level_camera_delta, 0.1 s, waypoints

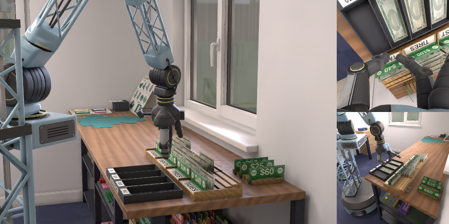R -6 386 1584, 2 98 17, 17 -17 97, 13, tips 0 -19 176, 30 125 157, 0 17 178, -30 125 157. Base. Camera 539, 0 15 99, 100 0 0

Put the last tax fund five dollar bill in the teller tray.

R570504501484562508501t500500500i500500501m500500500 B500500500
